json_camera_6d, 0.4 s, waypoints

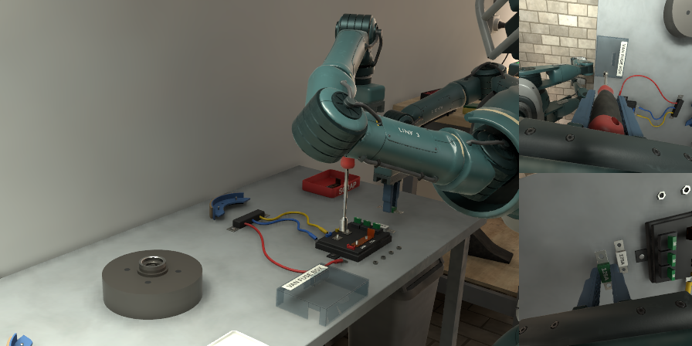R 324 81 1687, -2 95 31, -63 23 -74, 17. L 164 -47 1247, -2 95 31, -69 -24 69, 34. Base. Camera 652, 2 -95 -31
{"right": {"position": [0.324, 0.081, 1.687], "rotation": [0.779, 0.211, -0.591, -0.627, 0.231, -0.744], "gripper": 0.017}, "left": {"position": [0.164, -0.047, 1.247], "rotation": [-0.727, 0.195, -0.659, -0.687, -0.240, 0.686], "gripper": 0.034}, "base": [0.000, 0.000, 0.000]}

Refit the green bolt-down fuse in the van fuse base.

{"right": {"position": [0.238, 0.100, 1.582], "rotation": [0.779, 0.209, -0.590, -0.626, 0.232, -0.744], "gripper": 0.011}, "left": {"position": [0.164, -0.047, 1.246], "rotation": [-0.727, 0.195, -0.659, -0.686, -0.240, 0.686], "gripper": 0.000}, "base": [0.000, 0.000, 0.000]}
